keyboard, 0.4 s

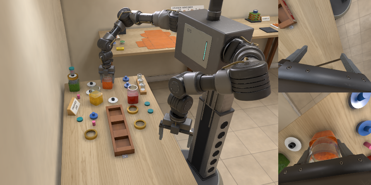R -219 922 1480, 0 100 0, 100 0 -8, 74. L 162 740 715, 0 100 0, 93 0 -36, 110. Base. Camera 1832, 1 57 82, 100 -1 0

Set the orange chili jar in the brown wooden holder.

R> d12 r56 s16 q1 x10
